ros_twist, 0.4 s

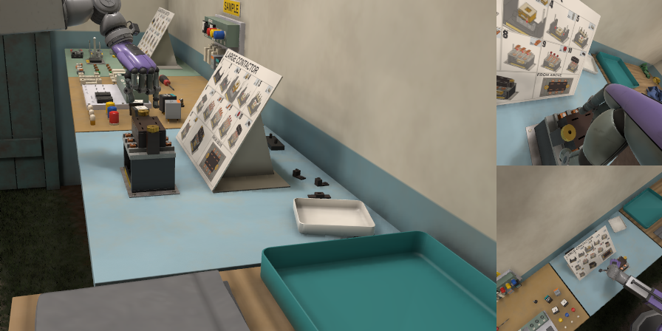R 617 344 178, -3 1 -100, 89 -46 -3, 35, tips 15 12 122, 15 88 122, 6 36 87, -9 32 79, -18 32 70. Base. Camera 958 -906 479, -6 94 -34, 99 8 5

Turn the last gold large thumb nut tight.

twist: {linear: {x: -0.043, y: -0.027, z: 0.042}, angular: {x: 0.00, y: -0.03, z: 0.89}}
gripper: {position: 0.036}
thumb: {thumb_x: 0.000, thumb_y: 0.000, thumb_z: 0.000}
index: {index_x: 0.000, index_y: -0.010, index_z: 0.003}
middle: {middle_x: 0.000, middle_y: 0.000, middle_z: 0.000}
ring: {ring_x: 0.000, ring_y: 0.000, ring_z: 0.000}
little: {little_x: 0.000, little_y: 0.000, little_z: 0.000}
cmd_vel: {linear: {x: 0.000, y: 0.000}, angular: {z: 0.000}}
